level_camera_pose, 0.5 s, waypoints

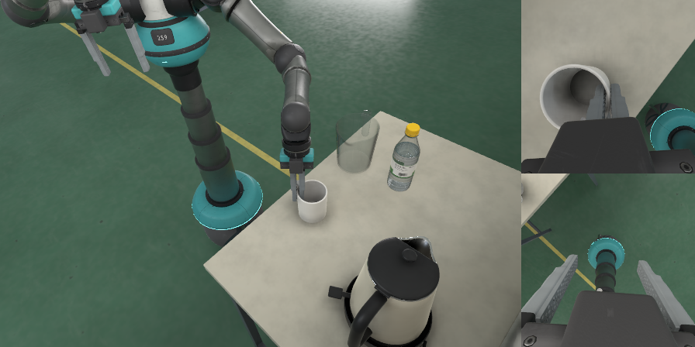R -346 359 667, 0 100 0, -100 0 3, 80. L 6 726 559, -4 96 -26, -99 -1 13, 7. Camera 800, -10 74 67, 99 13 0
R414590417500600500400500503080 L501682390496596474401499513007

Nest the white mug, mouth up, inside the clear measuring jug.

L501678390496596474401499513000
